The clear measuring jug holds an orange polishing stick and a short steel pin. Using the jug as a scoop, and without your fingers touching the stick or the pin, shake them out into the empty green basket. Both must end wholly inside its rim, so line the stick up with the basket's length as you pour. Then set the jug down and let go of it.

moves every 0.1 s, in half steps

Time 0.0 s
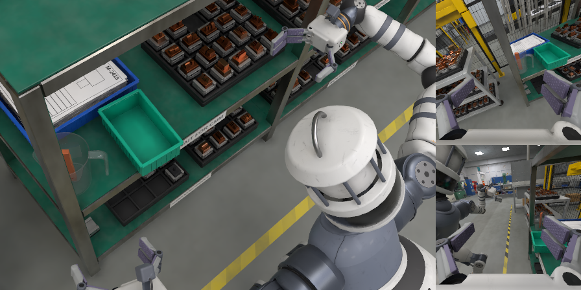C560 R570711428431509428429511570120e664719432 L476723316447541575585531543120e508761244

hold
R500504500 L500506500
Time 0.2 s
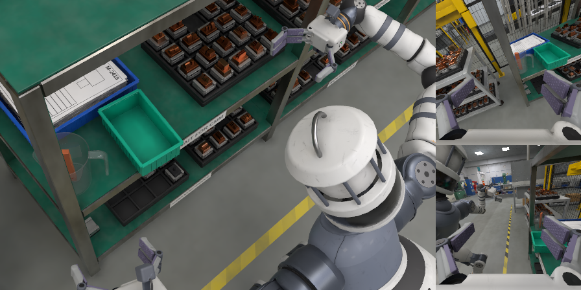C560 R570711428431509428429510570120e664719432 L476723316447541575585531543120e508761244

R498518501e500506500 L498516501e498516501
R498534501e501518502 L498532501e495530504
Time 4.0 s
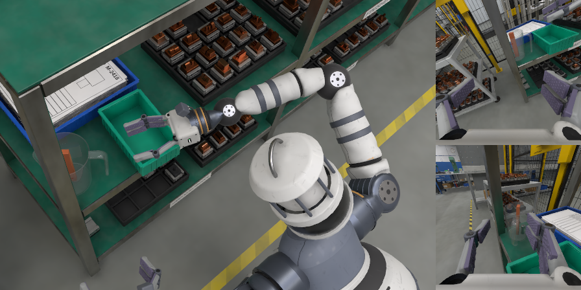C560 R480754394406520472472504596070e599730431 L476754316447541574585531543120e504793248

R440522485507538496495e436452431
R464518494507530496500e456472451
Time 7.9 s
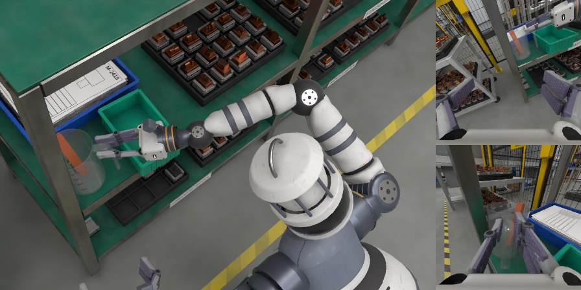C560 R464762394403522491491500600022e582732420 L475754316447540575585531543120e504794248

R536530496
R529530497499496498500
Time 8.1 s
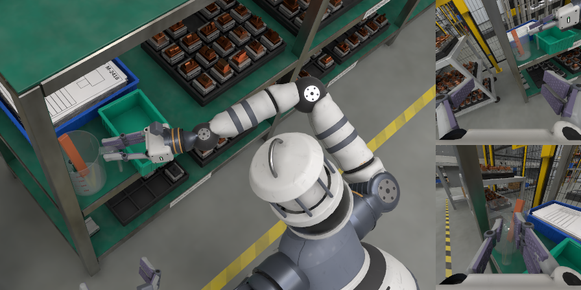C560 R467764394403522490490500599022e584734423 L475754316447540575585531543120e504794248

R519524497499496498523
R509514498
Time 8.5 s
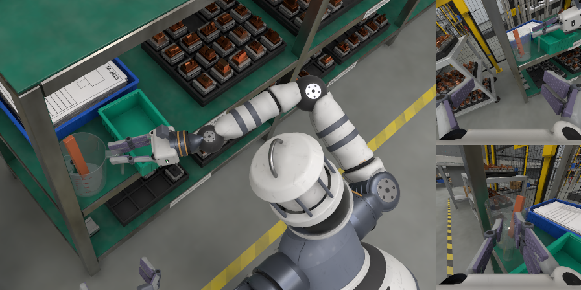C560 R470767393403521488488500599023e586736426 L476754316447540575585531543120e504794248

hold
hold
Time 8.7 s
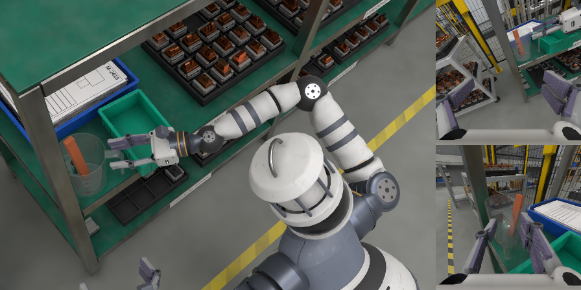C560 R470768393403522488488500599045e585736426 L475754316447540575585531543120e504794248

hold
hold
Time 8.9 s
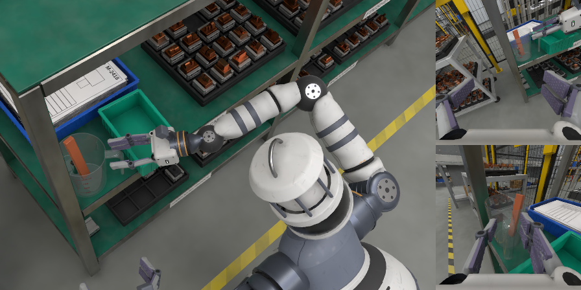C560 R470768393403522488488500599045e585736426 L475754316447540575585531543120e504794248

R499510498500498500500
R497520497500496500500
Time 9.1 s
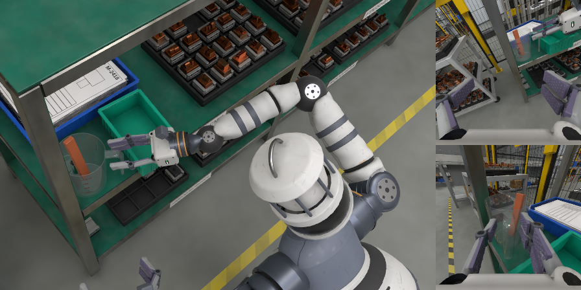C560 R470769393403522487487500599045e585737426 L475754316447540575585531543120e504794248

R497524497
R499516498500498500500
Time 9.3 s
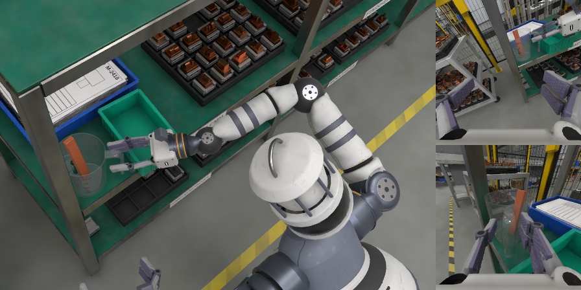C560 R470771393403522486486500599045e585739427 L475754316447540575585531543120e504794248

R500508500
R500504500
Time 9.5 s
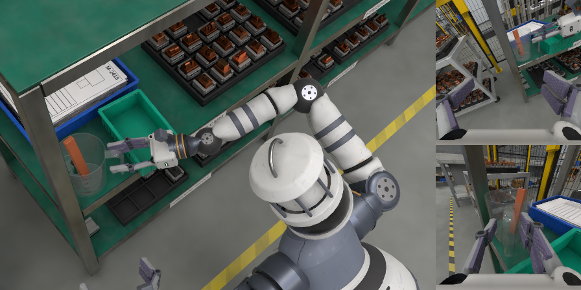C560 R470772393404522486486500599045e585740427 L475754316447540575585531543120e504794248

hold
R502500499500500500460
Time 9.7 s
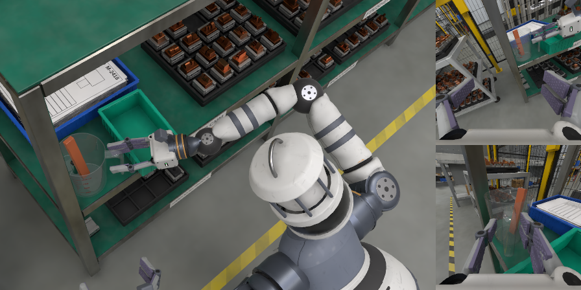C560 R470772393404522486486500599045e585740427 L475754316447540575585531543120e504794248

R500500500500500500460
R500500500500500500460
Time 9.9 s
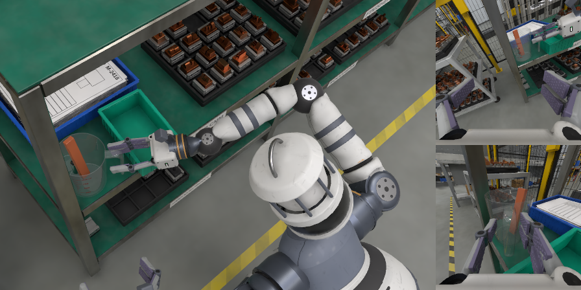C560 R470772393404522486486500599045e585740427 L475754316447540575585531543120e504794248

hold
hold
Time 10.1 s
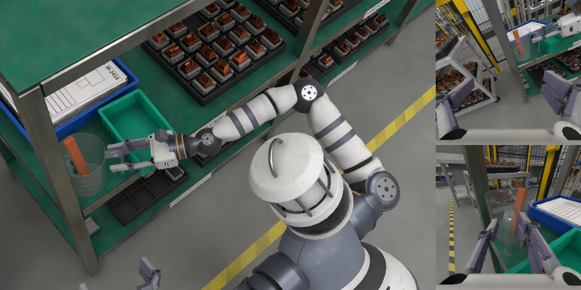C560 R470772393404522486486500599027e585740427 L475754316447540575585531543120e504794248

R500500500500500500462
hold
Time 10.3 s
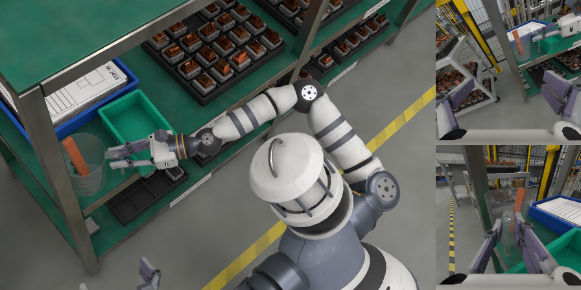C560 R470772393404522486486501599021e585740427 L475754316447540575585531543120e504794248

hold
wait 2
R501484504
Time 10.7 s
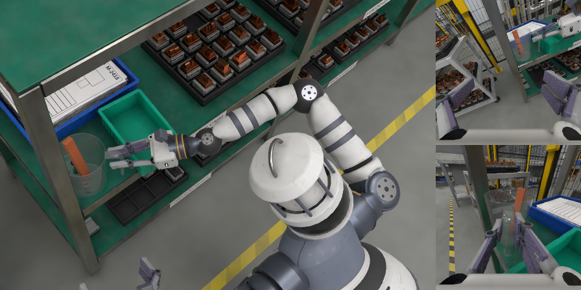C560 R470772393404522486486501599021e585740427 L475754316447540575585531543120e504794248

R502466509
R505442512
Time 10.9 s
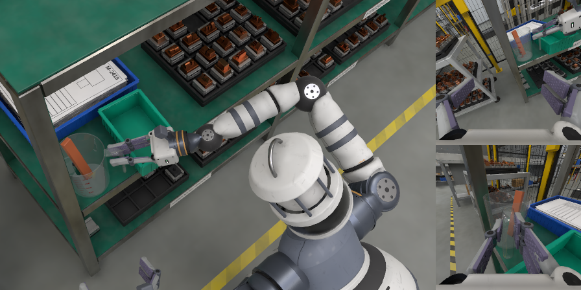C560 R470768394404524485485501599020e585737426 L475754316447540575585531543120e504794248

R506436513
R503450510
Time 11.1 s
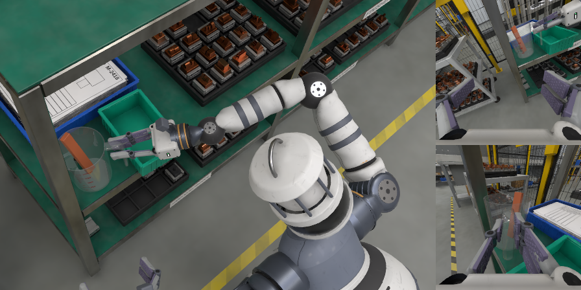C560 R471762395404524486485501599020e587732425 L475754316447540575585531543120e504794248

hold
hold
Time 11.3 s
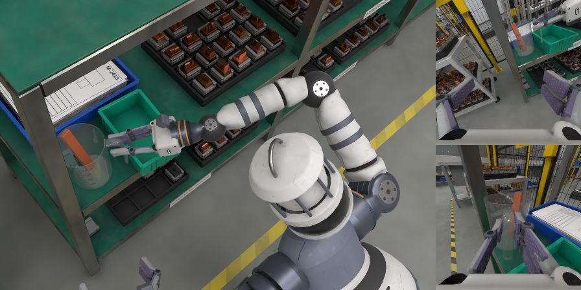C560 R471760396404523486486501599020e588730424 L475754316447540575585531543120e504794248

hold
hold
R500486500501500504500
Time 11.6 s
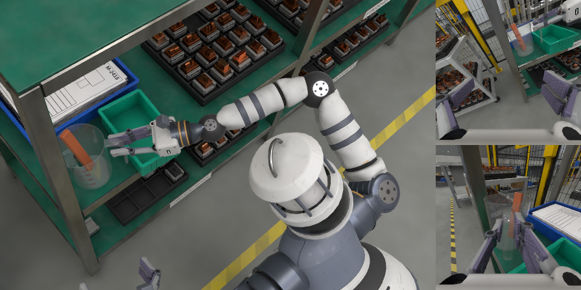C560 R471761396404523486486501599020e588730424 L475754316447540575585531543120e504794248

R503470500500500506500
R504444502
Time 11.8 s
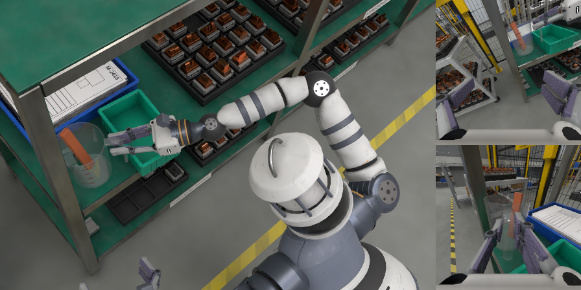C560 R471758396404522486486500599020e589729424 L475754316447540575585531543120e504794248

R508428503495500504500e524458488
R522428510489500499500e531472502
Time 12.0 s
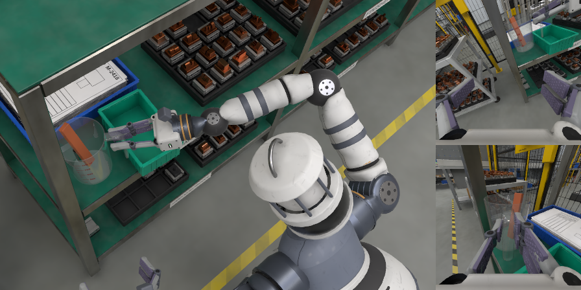C560 R471752396404522485485502599020e590724422 L475754316447540575585531543120e504794248

R534438516479502494500e541494523
R544450518474502491500e547510536
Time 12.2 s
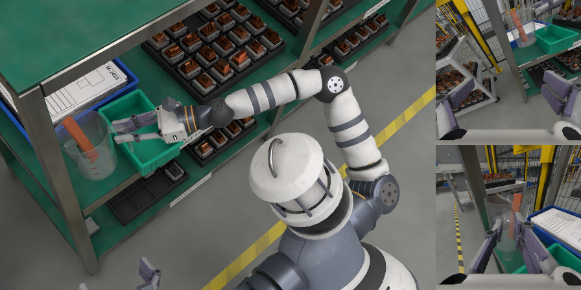C560 R475746397404524485486508599020e595722423 L475754316447540575585531543120e504794248

R551462520470500489500e547516539
R555474524466498487500e546530545
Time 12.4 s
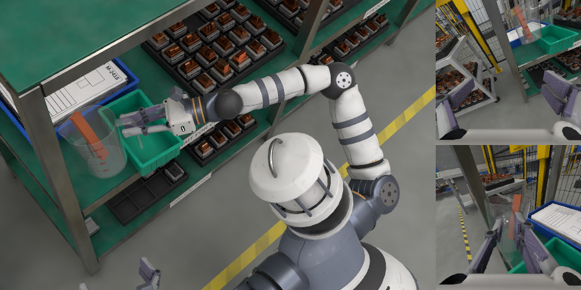C560 R480742399405527483488519597020e599723427 L475754316447540575585531543120e504794248

R555480527463498484500e542546549
R553486526463500484500e535550544
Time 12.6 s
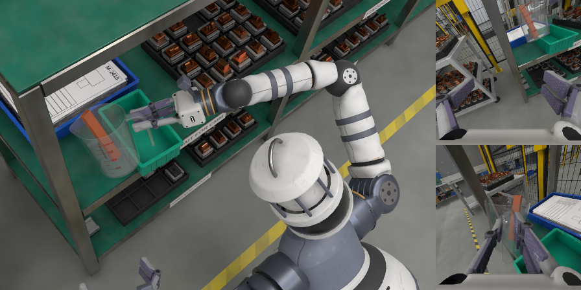C560 R485740402407530479489532594020e604727431 L475754316447540575585531543120e504794248

R552492524464500483500e528548536
R548500525464500483500e527548532
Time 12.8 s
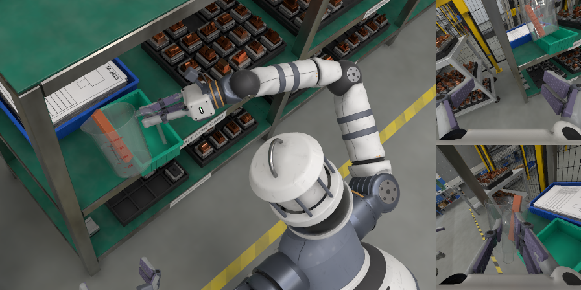C560 R491739404409534475492543590020e607731435 L475754316447540575585531543120e504794248

R546504526464500483500e523546527
R545508525463502484500e525540523
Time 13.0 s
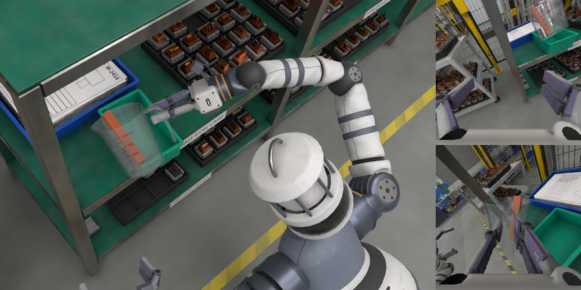C560 R495739406412537471495554584020e610735438 L475754316447540575585531543120e504794248

R544510523464502483500
R541514523464502483500
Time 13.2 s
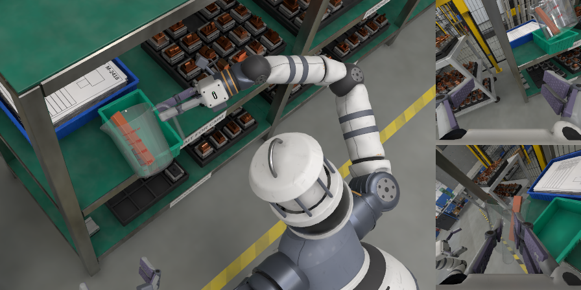C560 R500740409414539467499564577020e613738440 L475754316447540575585531543120e504794248

R538518523464502483500
R534524524463504481500
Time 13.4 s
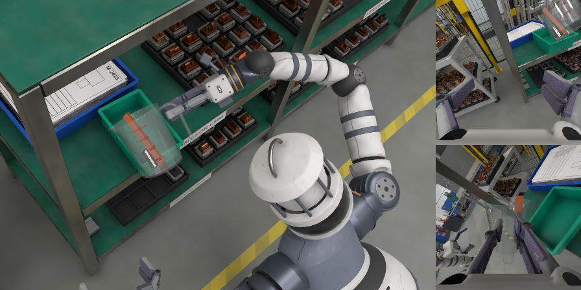C560 R504742411416540462504573569020e615741441 L475754316447540575585531543120e504794248

R528524521465504480500
R524528519465502480500
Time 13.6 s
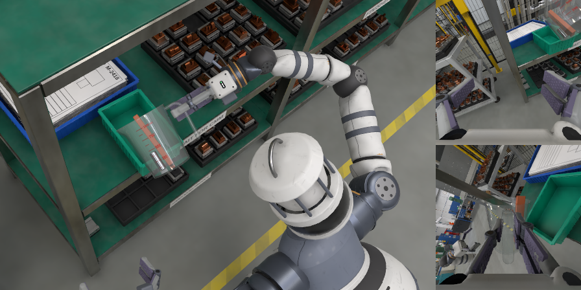C560 R507744413419541458510580559020e617743442 L475754316447540575585531543120e504794248

R520530517465502480500
R514530517466504482500
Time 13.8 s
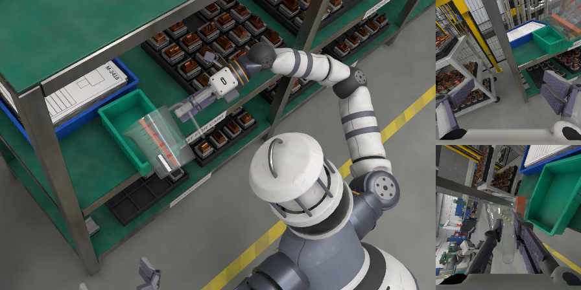C560 R509747415422541453516586549020e618746443 L475754316447540575585531543120e504794248

R508524512474504485500
R504516507482502491500
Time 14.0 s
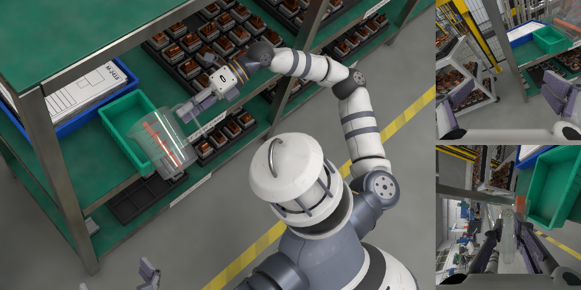C560 R510750416424541450522589541020e618748443 L475754316447540575585531543120e504794248

R501508502
hold
